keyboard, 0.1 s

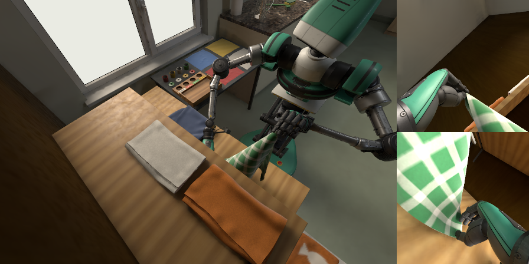R 9 925 441, -5 91 -42, -16 -42 -89, 21, tips 15 28 124, 21 65 125, 4 65 126, -12 65 121, -28 68 109. L 241 514 358, -74 0 -68, 14 98 -16, 0, tips 13 -49 122, 22 -52 126, 2 -51 128, -12 -47 122, -28 -49 109. Base. Camera 949, -5 81 58, 100 6 0

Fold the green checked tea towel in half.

R> a4 e1 z6 L> d3 f3 s1
